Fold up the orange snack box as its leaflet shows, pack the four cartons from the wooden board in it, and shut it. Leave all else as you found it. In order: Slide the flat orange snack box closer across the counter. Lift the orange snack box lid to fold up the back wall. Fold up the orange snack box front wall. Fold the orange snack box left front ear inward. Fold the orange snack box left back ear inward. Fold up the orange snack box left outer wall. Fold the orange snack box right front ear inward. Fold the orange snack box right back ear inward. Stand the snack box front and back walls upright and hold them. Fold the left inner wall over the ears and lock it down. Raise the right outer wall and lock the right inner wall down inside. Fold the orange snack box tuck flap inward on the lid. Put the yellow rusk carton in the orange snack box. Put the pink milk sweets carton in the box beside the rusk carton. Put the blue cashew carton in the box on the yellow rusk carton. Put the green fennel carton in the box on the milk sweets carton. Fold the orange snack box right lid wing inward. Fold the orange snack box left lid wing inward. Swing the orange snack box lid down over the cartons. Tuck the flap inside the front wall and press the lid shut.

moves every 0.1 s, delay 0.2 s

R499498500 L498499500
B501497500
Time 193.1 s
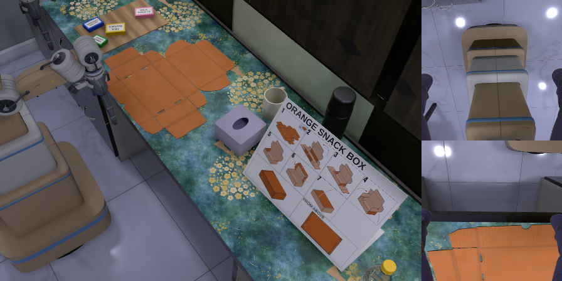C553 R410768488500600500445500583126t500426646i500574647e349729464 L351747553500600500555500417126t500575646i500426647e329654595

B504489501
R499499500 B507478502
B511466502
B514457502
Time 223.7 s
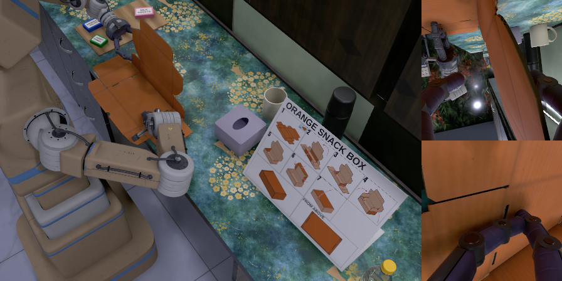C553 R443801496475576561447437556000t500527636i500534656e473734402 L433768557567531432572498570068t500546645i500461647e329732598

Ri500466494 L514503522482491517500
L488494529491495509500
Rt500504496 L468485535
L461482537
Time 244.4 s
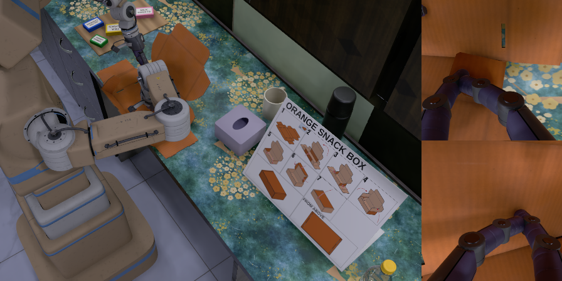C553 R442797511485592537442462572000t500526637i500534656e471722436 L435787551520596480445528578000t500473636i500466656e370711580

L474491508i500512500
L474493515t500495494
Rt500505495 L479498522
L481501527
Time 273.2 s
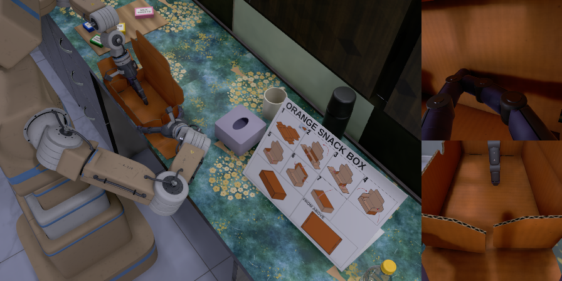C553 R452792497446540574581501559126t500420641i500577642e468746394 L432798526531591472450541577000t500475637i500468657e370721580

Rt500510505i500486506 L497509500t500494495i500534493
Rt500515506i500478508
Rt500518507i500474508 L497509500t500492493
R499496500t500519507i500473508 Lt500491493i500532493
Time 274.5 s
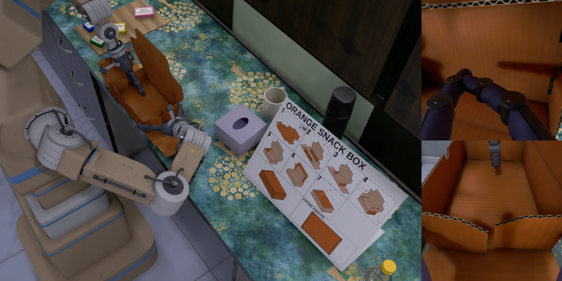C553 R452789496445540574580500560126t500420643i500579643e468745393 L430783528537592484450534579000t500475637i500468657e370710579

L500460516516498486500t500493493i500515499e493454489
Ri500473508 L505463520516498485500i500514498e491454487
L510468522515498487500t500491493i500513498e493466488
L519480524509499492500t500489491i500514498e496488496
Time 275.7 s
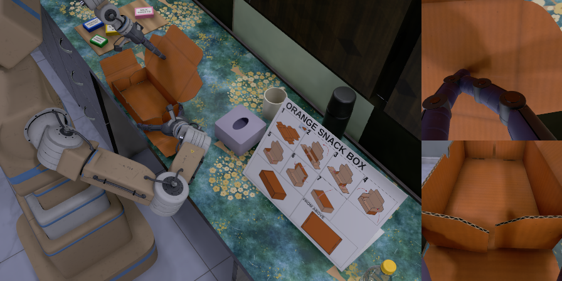C553 R453790497446540574581501558126t500421643i500579643e468745393 L450766552560579512455521586000t500474636i500467656e367695576

hold
Lt500494495i500514499
Lt500493494i500518498
Li500517498
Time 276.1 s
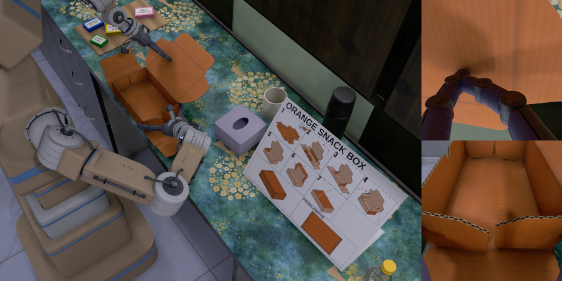C553 R452790496446540574581501558126t500421643i500579643e468745393 L453770554560579512455522586000t500475637i500467657e369700577

Rt500515505i500469509 L498498499t500492494i500515498
L491488494t500494495i500517497
L481479488t500494495i500514498e493481498
L467477487497500502500t500493494
L457483491494501505500t500493494i500514499
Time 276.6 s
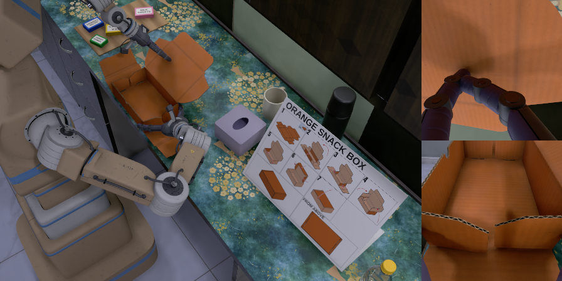C553 R452790496446540574581501559126t500421643i500579643e468745393 L452769553560579512454522586000t500474637i500468656e369699577

L452487499490501509500t500495495
L451491504487501512500i500514500
Rt500515506i500471508 L451494507484502514500
L451495510482503515500t500495494
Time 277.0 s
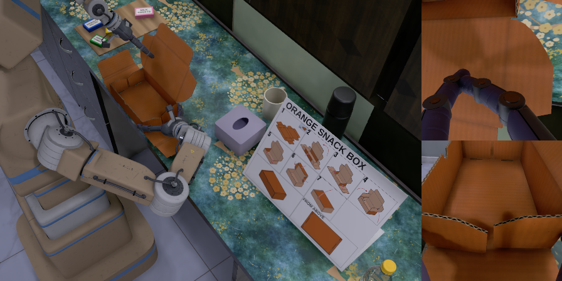C553 R452790496446540574581500559126t500420642i500578644e468745393 L436762550555583505454525585000t500474636i500467656e359692582

L456496512483502514500t500494494i500517498
Rt500515506i500473508 L465497510486502512500i500516498
L479498505491501508500t500491493i500513499
L492499501
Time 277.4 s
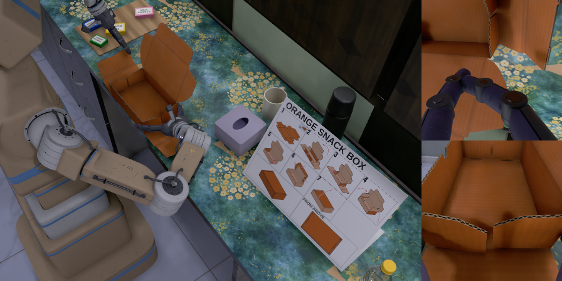C553 R452790496446540574580500559126t500419642i500577644e468745393 L415760554537591482449536578000t500476637i500469656e340695592

Lt500493494
Li500514499
Lt500492493i500517498
Lt500492494i500514499
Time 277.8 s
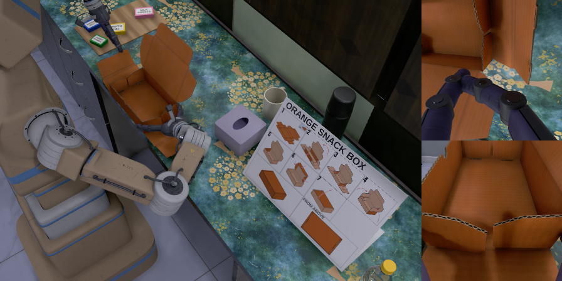C553 R452790496446540574580500559126t500419642i500577644e468745393 L412760555532592477448538577000t500475637i500467657e339696592

Lt500494495
Li500517497
Rt500514506i500475508 L498499499t500492493i500514498
Lt500494495
Lt500492493i500513499
Rt500514506i500476507 Lt500493494
Lt500497496i500510500
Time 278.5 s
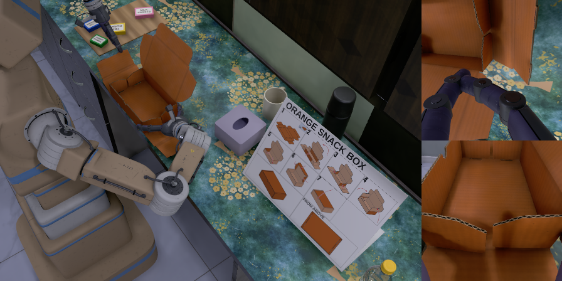C553 R452790496446540574580500559126t500418642i500577644e468745393 L412760554532592477448538577000t500474637i500468656e339696592

Lt500518509i500495501
Lt500550519i500472497
Lt500581515i500457490
Ri500478507 Lt500583499i500461488
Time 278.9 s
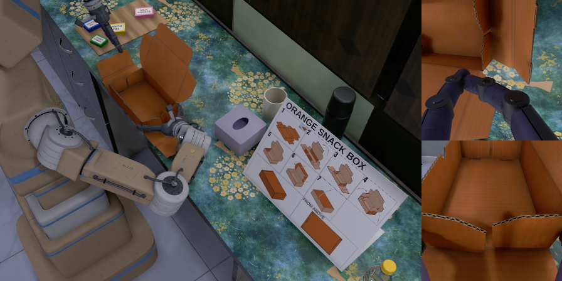C553 R452790496446540574580500559126t500417642i500576645e468745393 L412760554532592477448538577017t500493647i500460657e339696592

Lt500554491i500477491
Lt500527491i500490496
Lt500509497i500498500
Lt500502499
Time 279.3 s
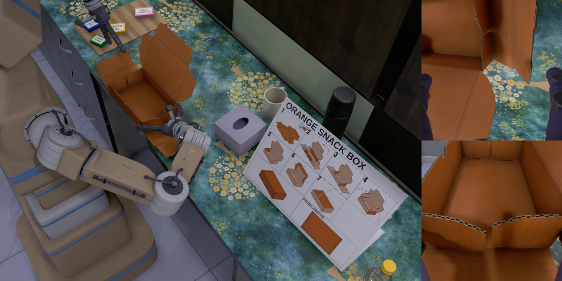C553 R452790496446540574580500559126t500418642i500577645e468745393 L412760554532592477448538577126t500573648i500424646e339696592

Rt500514506i500479507 Lt500487500i500514501
Ri500480506 Lt500486500i500515500
Rt500513505
Ri500481506 Lt500493499i500506498
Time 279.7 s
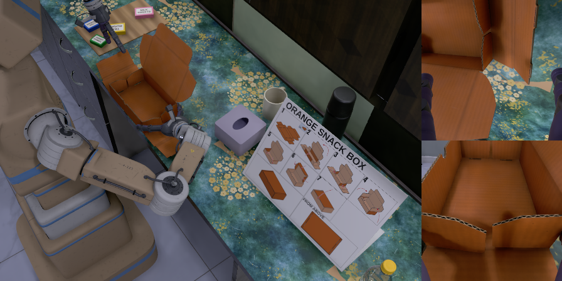C553 R452790496446540574580500559126t500418642i500577645e468745393 L412760554532592477448538577122t500570647i500431649e339696592

Lt500494500i500509499
Rt500515506i500477507 Lt500494500i500511500
Rt500516506i500475507 Lt500494500i500511500
Lt500493500i500512500
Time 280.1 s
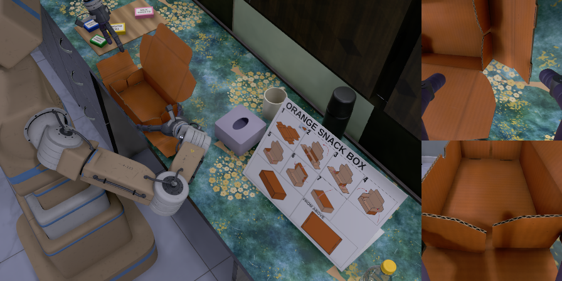C553 R452790496446540574580500559126t500418642i500577644e468745393 L412760554532592477448538577097t500558646i500445647e339696592

Lt500493500i500512500
Lt500493500i500512500
Lt500493500i500512500
Lt500492500i500505500
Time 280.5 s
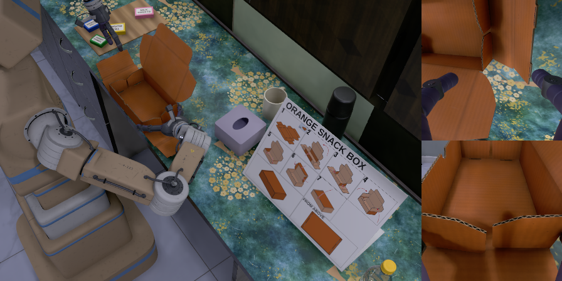C553 R452790496446540574580500559126t500419642i500577644e468745393 L412760554532592477448538577077t500551646i500457647e339696592

Lt500492500i500505500
Lt500492500
Lt500500499i500502500
Lt500493499i500513498
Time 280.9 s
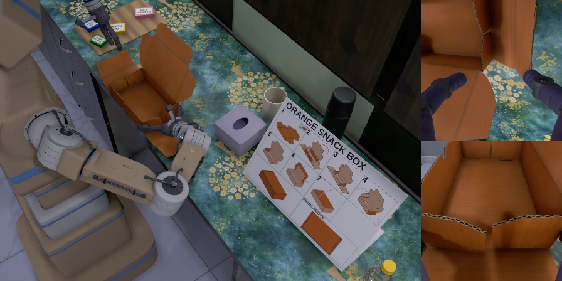C553 R452790496446540574580500559126t500419642i500577644e468745393 L412760554532592477448538577060t500541646i500465647e339696592

Lt500495500i500501500
hold
Lt500498501
Lt500499500
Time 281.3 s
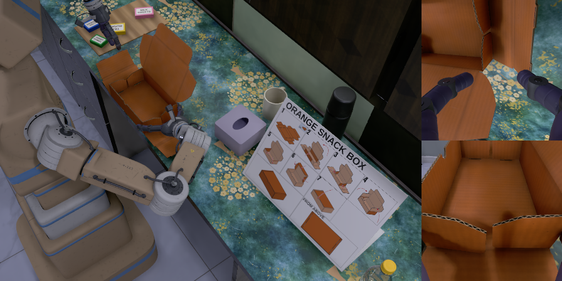C553 R452790496446540574580500559126t500419642i500577644e468745393 L412760554532592477448538577048t500535646i500470646e339696592

hold
Rt500516507i500477507
hold
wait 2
Rt500515506i500479507
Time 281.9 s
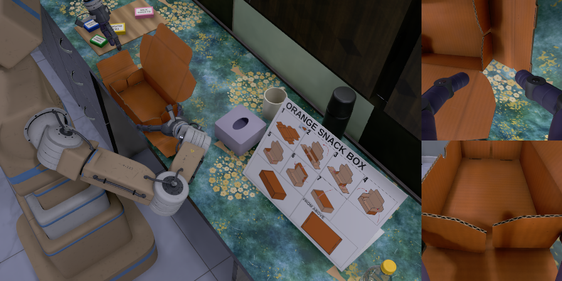C553 R452790496446540574580500559126t500418642i500577644e468745393 L412760554532592477448538577049t500534646i500467647e339696592

hold
Rt500514506i500480507
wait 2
Rt500513505i500480506
Rt500512505
Ri500481506
Rt500514506i500478507
Rt500518507i500474508
Ri500472508
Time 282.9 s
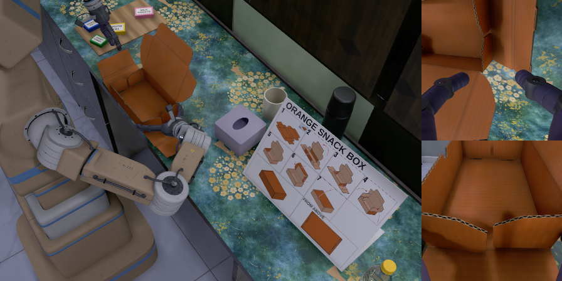C553 R452790496446540574580500559126t500419642i500578644e468745393 L412760554532592477448538577049t500534646i500467647e339696592

L495501506499500500500t500502500i500498500
Rt500517506i500473508 L487504518497499499500
L482509527496498498500e470511510
L480513529496498498500e469513509
L482516527497499498500
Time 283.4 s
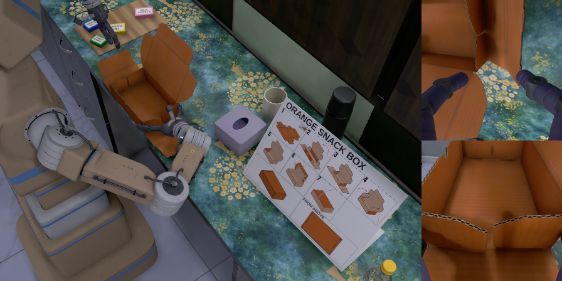C553 R452790496446540574580500559126t500420643i500578644e468745393 L409762559533591474448540575052t500535646i500466647e336697594

L483520525497499498500
L486524521498498498500
L488528517499498499500
L491531511499499499500
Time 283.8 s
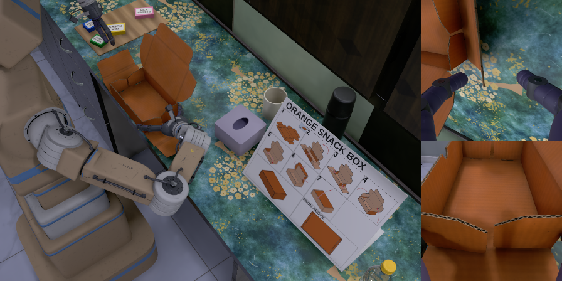C553 R452790497446540574580500559126t500420643i500578644e468745393 L402770570536588470448546572053t500535646i500466647e323704597

L495534506
L501530498498500499500t500498500i500504500
L508522488495500496500t500494499i500509498
L513510481493499494500t500498500i500503500
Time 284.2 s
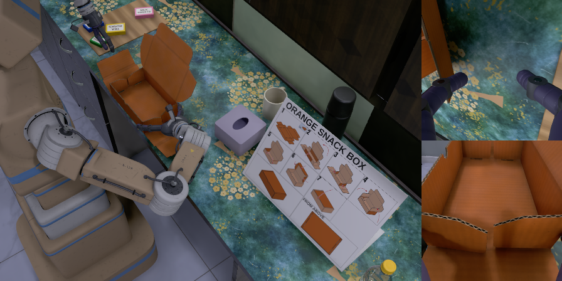C553 R452790497446540574580500559126t500420643i500578644e468745393 L399784575537588469447547571053t500535646i500466647e318712599

L513498479492499493500i500498500
L514490480491500492500
L513488481490500492500
L514488480490500492500
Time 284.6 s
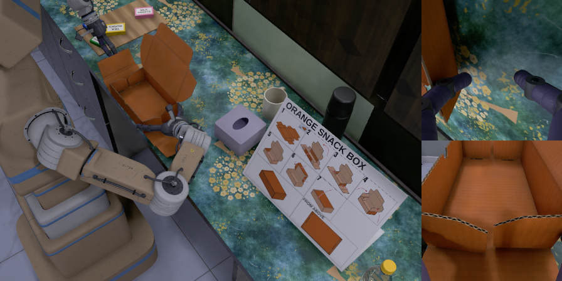C553 R452790497446540574580500559126t500420643i500578644e468745393 L405786566545579460452560564047t500533646i500469646e319718599

L514489480490500493500e504503500
L515490479491500493500i500498500e506505500
L515491478491500493500i500498501e507508500
L515494477492500494500
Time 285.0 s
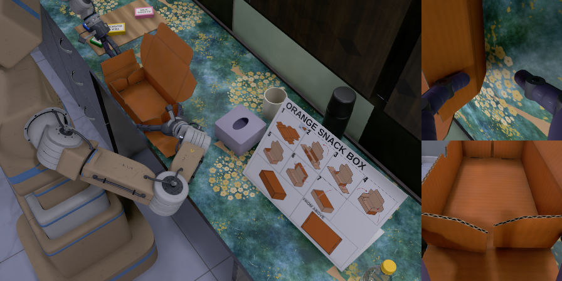C553 R452790497446540574581500559126t500420643i500578644e468745393 L411782559552569450458572555048t500533646i500468646e319719599

L516495477493500494500i500498501
L516497477495500495500
Rt500515506 L516498477497500497500i500497500
L514499480503500503500t500501500i500496500
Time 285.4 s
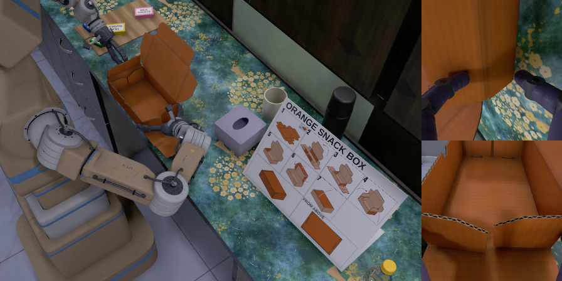C553 R452790496446540574581500559126t500420643i500578644e468745393 L418780550558559443464581547048t500533646i500468647e323723599

L509501485513500511500
L506502489521500516500
L505505492525500518500i500498501
L504507494525500518500e560463475
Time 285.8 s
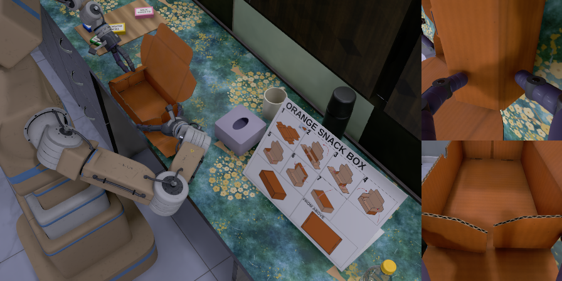C553 R452790496446540574581500559126t500419642i500578644e468745393 L423781542550572452456569558051t500534646i500465646e338719597

L502508495523500517500e556467470
L501508497521500515500t500498500i500503500e551474466
L500508499519500514500t500494499i500510498e545479464
L499508501517499512500
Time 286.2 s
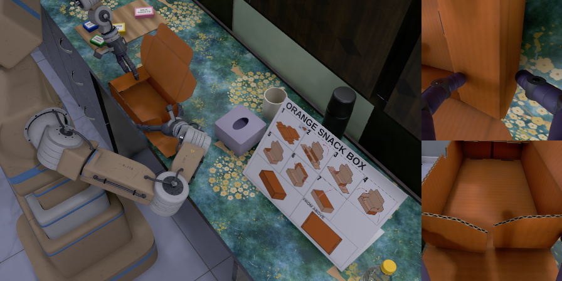C553 R452790496446540574581500559126t500419642i500578644e468745393 L425784540533591475445540573053t500534646i500464647e355708589

L498508502514499510500
Rt500514506i500474508 L497509502512500508500t500499500
L497508503510500507500
L496508503508500506500
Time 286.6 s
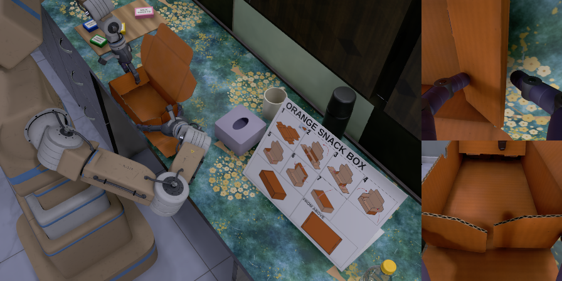C553 R452790496446540574581500559126t500419642i500578644e468745393 L425788541518598495440515579042t500528645i500469645e370702576

Ri500475508 L496508503506500505500t500496500i500506500
L496507504505500503500i500506500
Rt500514506 L495506504t500496500i500506500
Ri500476507 L495504504501500501500t500497500i500506500
